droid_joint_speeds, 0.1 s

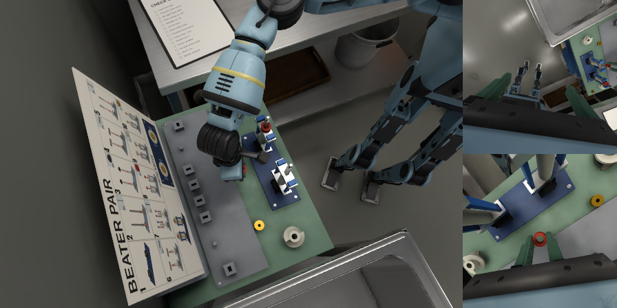R joints 78 72 -93 71 106 -69 -117, 398 -544 856, -8 24 -97, 94 34 0, 25. L joints 118 0 -71 85 -74 110 -90, 361 -61 1255, 0 0 -100, 0 -100 0, 110. Torso joints 503. Base. Camera 623 -480 1629, -31 -13 -94, -34 94 -1

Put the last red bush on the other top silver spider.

[0.30, 0.32, 0.24, 0.49, -0.05, -0.39, 0.60, 0.99, 0.00, 0.00, 0.00, -0.01, 0.00, 0.00, 0.00, 0.00, 0.000, 0.000, 0.000, 0.00]
